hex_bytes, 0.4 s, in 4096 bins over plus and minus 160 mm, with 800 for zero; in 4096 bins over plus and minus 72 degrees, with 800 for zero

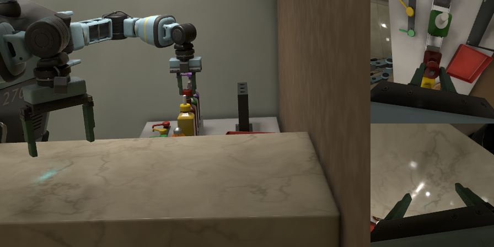R -267 346 1070, 0 100 1, -82 0 -57, 110. L -25 490 2020, 0 100 0, 99 0 -12, 35. Base. Camera 705, -2 29 96, 100 7 0

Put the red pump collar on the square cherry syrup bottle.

8008008008008008000007FF80A82A800800800B6B800800800
